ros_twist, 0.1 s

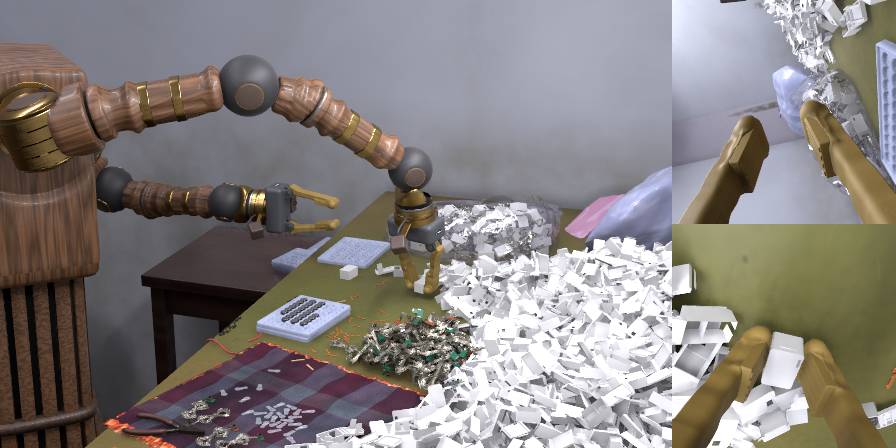R 624 -376 25, 15 8 -99, -47 88 0, 19. L 557 -146 90, 71 -71 0, 0 0 -100, 24. Camera -220 -1936 714, 38 87 -31, 91 -41 -1

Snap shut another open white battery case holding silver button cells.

right_twist: {linear: {x: 0.002, y: 0.003, z: -0.012}, angular: {x: 0.00, y: 0.00, z: 0.00}}
right_gripper: {position: 0.034}
left_twist: {linear: {x: 0.000, y: 0.000, z: 0.000}, angular: {x: 0.00, y: 0.00, z: 0.00}}
left_gripper: {position: 0.024}
